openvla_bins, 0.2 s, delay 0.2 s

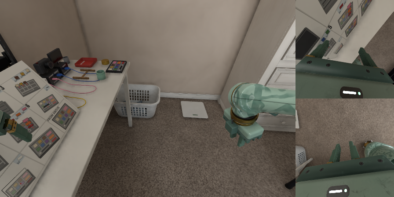R 325 147 509, 27 72 64, 24 59 -77, 28. L -366 111 355, -10 57 82, 95 -19 24, 95. Base. Camera 488, 0 -78 -62

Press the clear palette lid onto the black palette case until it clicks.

128 128 128 128 128 128 64 128 128 128 128 128 128 219 120 145 121
